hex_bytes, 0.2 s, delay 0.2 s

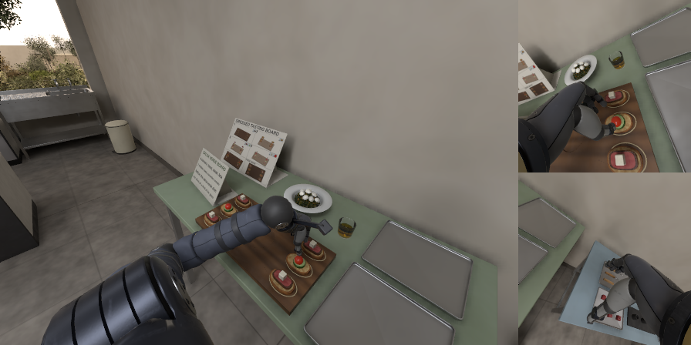R 514 306 -9, 0 100 0, 78 0 63, 96, tips 15 -12 123, 21 106 124, 4 106 125, -13 107 122, -28 104 102. L 130 497 417, 13 99 -7, -50 0 -86, 24, tips 15 -20 125, 15 -73 125, 6 -44 74, -10 -40 66, -21 -39 60. Base. Camera 619, 0 51 86, 100 0 0

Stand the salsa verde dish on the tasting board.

8008008008008008000008008008008008008008008008008008008008008008008008008008008008003887FF9157EA8426F97E97F06039FC800800800800800800800800800
